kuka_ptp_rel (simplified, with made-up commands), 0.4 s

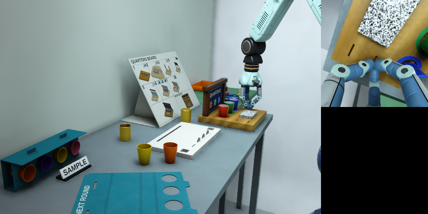R joints 32 18 119 9 34 -34, 329 -220 51, 0 0 -100, 100 -10 0, 0, tips 0 -9 147, 6 3 146, -7 3 146. Torso joints 209. Base. Camera 129 1127 398, 40 -88 -26, -91 -42 1

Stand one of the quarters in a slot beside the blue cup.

PTP_REL {A1 -0.01, A2 0.36, A3 0.10, A4 0.11, A5 -0.46, A6 -0.12}
GRIP(1.7)
SET_thumb({thumb_x 0.0, thumb_y -13.4, thumb_z 6.0})
SET_index({index_x 7.2, index_y 9.6, index_z 5.1})
SET_middle({middle_x -7.1, middle_y 9.3, middle_z 4.2})
